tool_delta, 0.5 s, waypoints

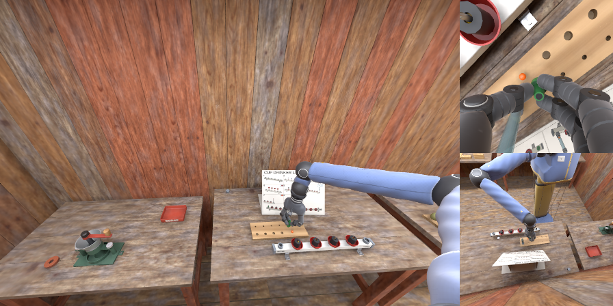R 346 792 576, 1 100 0, -74 0 67, 2, tips 0 -14 176, 15 10 178, -15 11 178. Base. Camera 883, 0 50 87, 100 0 0

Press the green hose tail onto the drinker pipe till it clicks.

R617483465500501500498t500502499i500499500m500498499 B500500500
